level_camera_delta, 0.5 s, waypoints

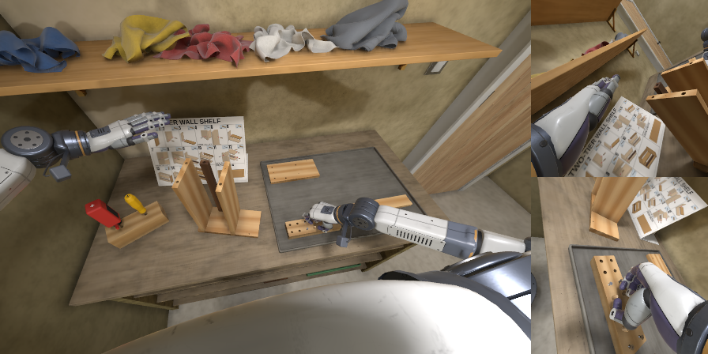R 188 686 298, 0 100 0, -82 0 58, 9, tips 18 30 107, 18 64 107, 6 43 74, -10 40 66, -21 39 60. L -330 388 404, 42 84 34, -67 54 -52, 29, tips 56 -104 74, 27 -144 97, 4 -153 102, -18 -145 97, -40 -123 85. Base. Head -14 52. Camera 736, 0 79 62, 100 0 0

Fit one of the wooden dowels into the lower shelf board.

R501516499500500500501t500500500i500500500m500500500r500500500l500500500 L500500500t500500500i500501501m500500501r501501501 B500500500 E501500
